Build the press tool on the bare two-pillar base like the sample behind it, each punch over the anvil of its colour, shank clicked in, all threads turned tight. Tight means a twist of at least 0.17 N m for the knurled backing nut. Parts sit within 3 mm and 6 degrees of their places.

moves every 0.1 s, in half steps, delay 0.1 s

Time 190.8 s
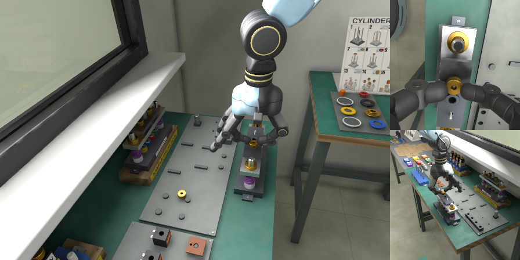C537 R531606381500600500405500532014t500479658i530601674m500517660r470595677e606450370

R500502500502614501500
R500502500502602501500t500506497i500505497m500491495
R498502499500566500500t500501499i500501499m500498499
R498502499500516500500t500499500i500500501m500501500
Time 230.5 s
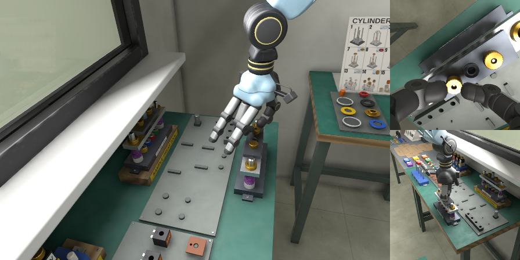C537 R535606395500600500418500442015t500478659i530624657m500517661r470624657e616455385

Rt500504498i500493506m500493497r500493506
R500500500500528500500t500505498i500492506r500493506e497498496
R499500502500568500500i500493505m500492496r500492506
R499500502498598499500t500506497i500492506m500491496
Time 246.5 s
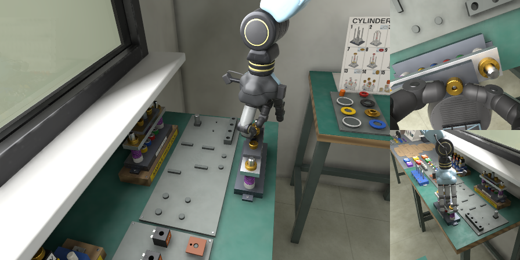C537 R535607395500600501553499585022t500476658i530607671m500521660r470598675e594449351

R499498502500386500500i500513490r500516490
R498500499500386500500i500510492r500513490e533504557
R500500500498386499500r500510491
R502500501498386499500i500505496r500507494
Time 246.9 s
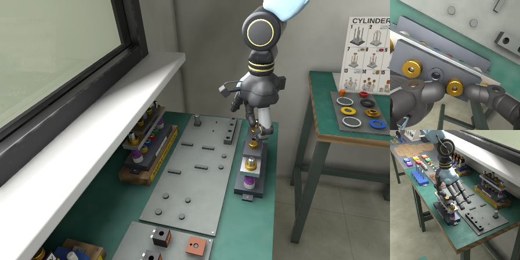C537 R535607395500600501476499597024t500475658i530615665m500522661r470619662e601448361

R500500500500386500500
R499500497499388502500i500505496r500502498
R500500500497390501500i500505496
R502500501498392499500i500505496r500501499e534518555
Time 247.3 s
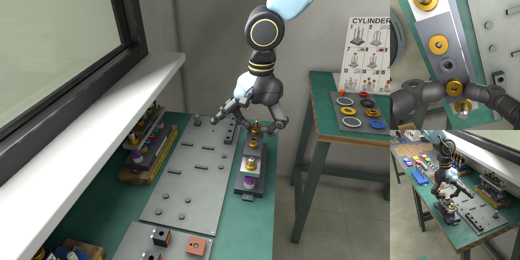C537 R535607395499600500414499551024t500475658i530618663m500522661r470624658e607450371

R498500499500390500500i500505496
R501500498500392500500t500503500i500504496m500497500
R500500500500394500500t500505500i500503497m500494500
R500500500500402500500
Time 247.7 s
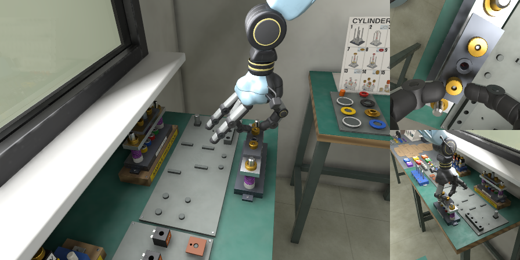C537 R535607395500600500403500477021t500477658i530623659m500521661r470625656e613454381

R500500500500436500500t500504500m500494500
Rt500499499m500499499
Rt500502498i500498502m500494497r500497503
Ri500494505r500494505
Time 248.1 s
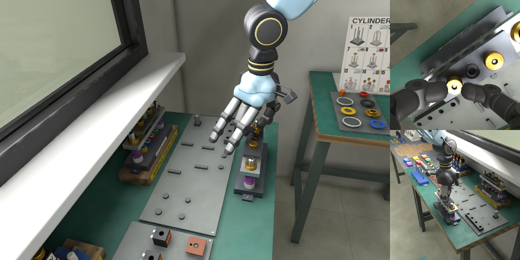C537 R535607395500600500418500443015t500479658i530624657m500518661r470625657e616456386

Rt500503498i500493506m500494497r500493506
R500500500500522500500t500504498i500493505m500493497r500493505
R500500500500562500500i500493505m500492497r500492506e487490482
R500502500500594500500i500493505m500491496r500492506
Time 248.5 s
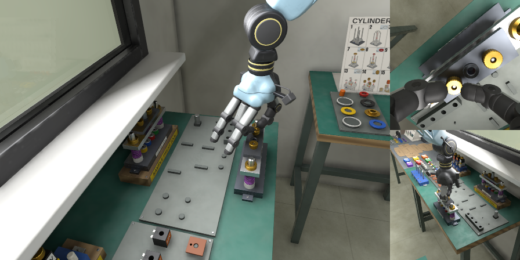C537 R535607395500600500413500451015t500479658i530616664m500517660r470617663e616456386

R500502500500608500500t500505497i500493505r500493505
R500502500500610500500t500506497i500493505m500490495r500493504
R500502500500612500500i500494504m500489495r500495503
R500502500500612500500t500507496i500495503r500495503
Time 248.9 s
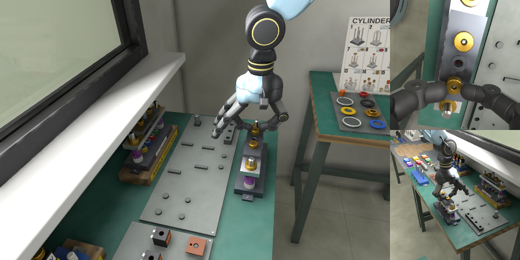C537 R535607395500600500403500523015t500479658i530608670m500517660r470607670e611452378

R500502500500612500500i500496502m500488494r500495503
R500502500500610500500t500508496i500496502m500487494r500494503
R500502500502612501500i500495503m500486493r500494503e471492452
R500502500503614499500t500509496i500494503r500495503
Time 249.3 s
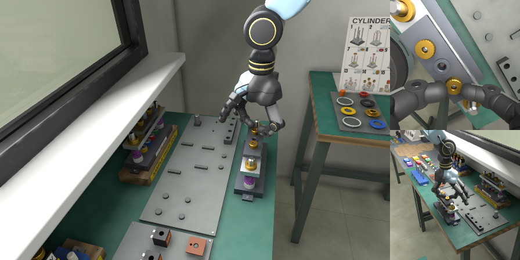C537 R535607395500600499447500585015t500479658i530603672m500517660r470601673e605450368

R500502500501616498500
R498502499500616500500i500496502r500496502
R498502499500616500500
R498502499500616500500t500509495i500497501
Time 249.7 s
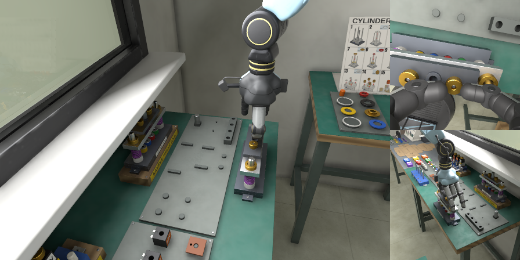C537 R535607395499600500526500597015t500479658i530597675m500517660r470596676e599448358

R498502499501600498500t500505497i500499500m500491496
R498502499503562499500t500501499i500501499m500498499r500501500
R497502501503510499500t500499500m500501500
R497502501500448500500e514500528
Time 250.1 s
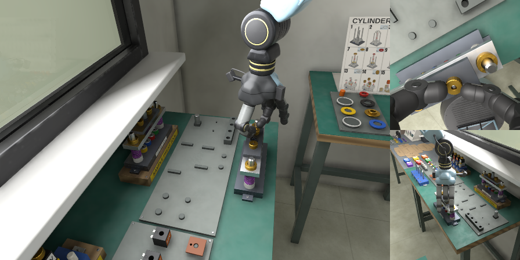C537 R535607395500600501574500567015t500479658i530596675m500517660r470596676e594449349

R499502502498404499500t500498500i500501500m500501500
R499500502500386500500t500498500m500501500
R498500499500384500500t500496500i500507497m500504500r500507496
R499500497500384500500i500510495m500504500r500511494
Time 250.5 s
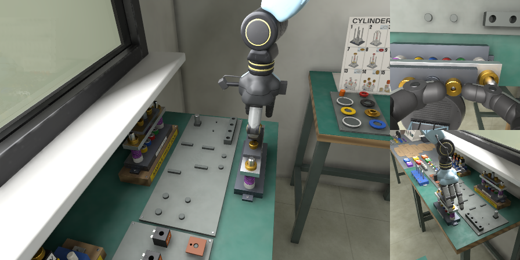C537 R535607395500600501520499598018t500477658i530598675m500519660r470597676e597449356

R502500501500384500500t500499500i500516490r500516491e535506560
R500500500500384500500i500515490r500516489
R500500500498386499500i500514489r500512491
R498500499498388499500i500510492r500509492
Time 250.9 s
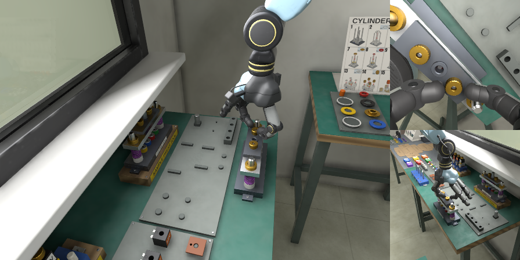C537 R535607395500600501443499582024t500475658i530615665m500522660r470615666e604449366

R499500502497390501500t500503500i500508494m500497500r500510491
R500498500499390502500t500505500m500494500
R500500500500400500500t500505500
R499500497500438500500t500499500m500494500
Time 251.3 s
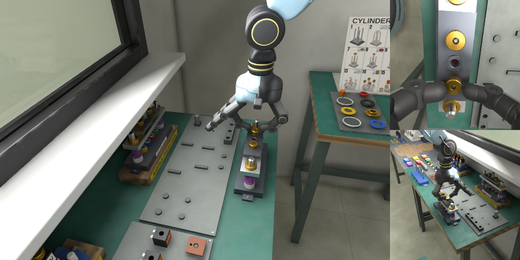C537 R535607395499600500402499518017t500478658i530625657m500518661r470619662e610452376

Rm500494500
R499500502500498500500t500502498i500499501m500497498r500505495
Rt500504498i500496504m500496497r500503497
Rt500505498i500495505m500495497r500502499
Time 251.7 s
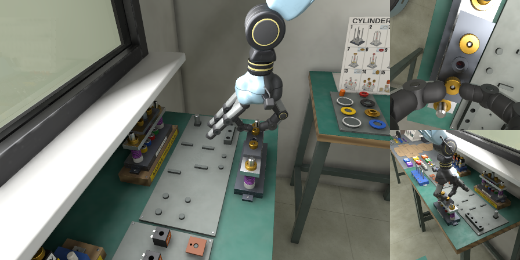C537 R534607395500600500400500500015t500477658i530625657m500515661r470619662e612453379

R502500501500512500500t500505498m500494497
R502500501500528500500t500506498m500493497r500502499
R502502501500540500500i500499501m500492496r500499500
R502502501500546500500i500499501m500491496
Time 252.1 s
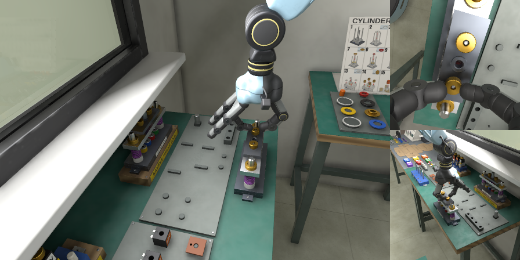C537 R535607395500600500401500512015t500478658i530620662m500516661r470620661e611452378

R502502501500546500500t500506497m500490495e491496488
R502502501500544500500
R502502501500544500500t500507496i500499501m500488494r500504497
R502502501500544500500
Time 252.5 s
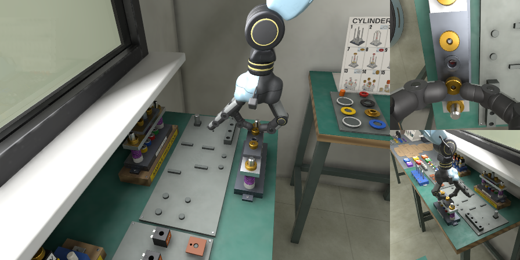C537 R535607395500600500409500542015t500478658i530619662m500516661r470613667e609451375

R502502501500544500500t500508496i500499501m500487493
R502502501500544500500
R502502501500546500500t500509495i500499501m500486492r500501499
R502502501500546500500
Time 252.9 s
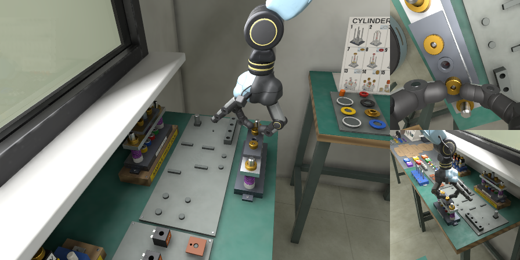C537 R535607395500600500427500568014t500478658i530618663m500516660r470616664e607450371

R502502501500544500500t500510495i500498501m500484491
R502502501500544500500t500511495r500501499
R500502500500544500500i500499501m500483490
R500502500500544500500t500512494i500495503m500482490
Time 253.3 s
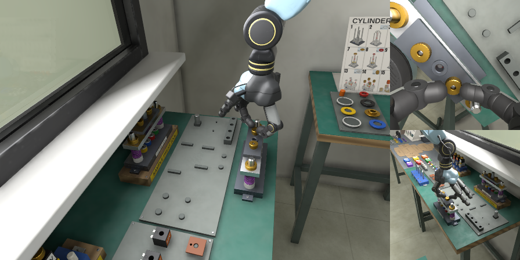C537 R535607395500600500452500587014t500478658i530615665m500516660r470613667e604449367

R500502500500544500500
R500502500500544500500i500497502m500481489r500503498
R500502500500544500500t500513493i500495503m500480488r500502498
R500502500500544500500
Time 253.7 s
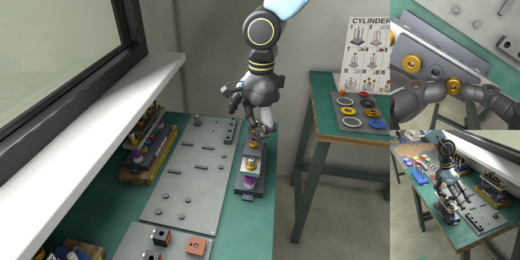C537 R535607395500600500480500598014t500478658i530611668m500516660r470612667e602449363

R500502500501544498500t500514492m500479487r500501499
R500502500501544498500i500497502m500478487e490500481
R500502500502544501500
R500502500502546501500t500515492i500497502m500477486r500504497
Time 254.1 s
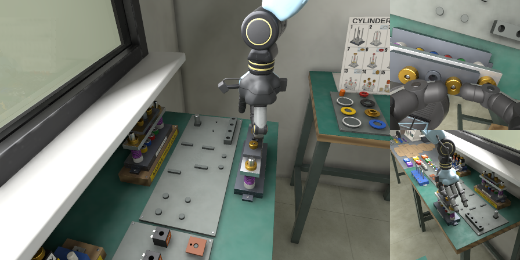C537 R535607395500600500511500599014t500478658i530606671m500516660r470609670e599449359

R500502500500546500500
R498502499500544500500t500516491i500498501m500476485r500503498
R500502500500544500500t500516490i500498501m500475484
R500502500500544500500
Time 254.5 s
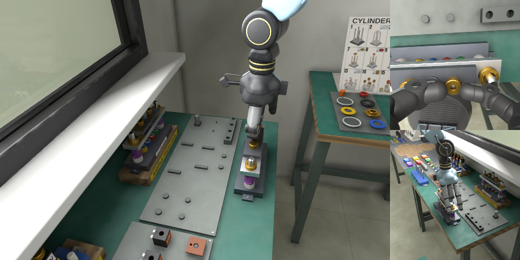C537 R535607395499600500541500591014t500479658i530603673m500516661r470610669e597448355

R500502500500546500500t500517490i500498501m500474483r500501499
R500502500501546498500
R500502500501546498500t500518489i500497501m500472482r500499500
R498502499500546500500
